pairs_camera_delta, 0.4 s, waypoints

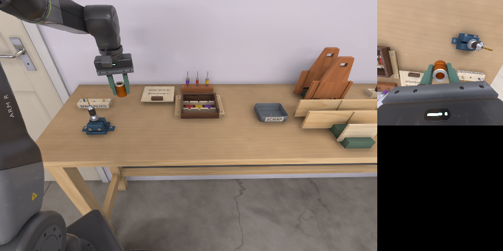R -238 -124 695, -1 75 67, -97 15 -18, 33. Base. Camera 1362, 1 -75 -67

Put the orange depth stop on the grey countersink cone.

position x=-52 y=-26 z=-72 rotation rx=+0.5 ry=-32.3 rz=-28.7 grip=-11 | base forward=+0 left=+0 turn_left=+0.0
